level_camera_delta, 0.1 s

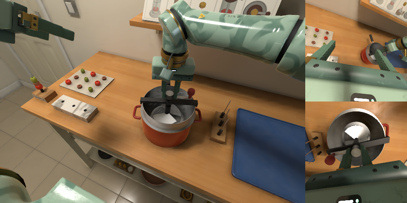R 55 324 338, 0 100 -1, -100 0 7, 25. L -244 148 367, 51 60 62, 84 -21 -49, 110. Base. Camera 1393, 0 73 68, 100 0 0

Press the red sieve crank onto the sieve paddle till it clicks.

R500505501500500500475 L500500500 B500500500
